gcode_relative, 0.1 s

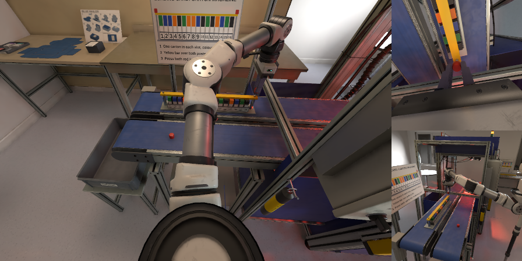R 847 -219 1026, -1 0 -100, 100 1 -1, 21. Base. Camera 248 6 1394, 66 5 -75, 8 -100 0

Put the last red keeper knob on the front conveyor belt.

G91 G1 X0.0 Y0.0 Z0.0 A0.0 B0.0 C0.0 S0.0
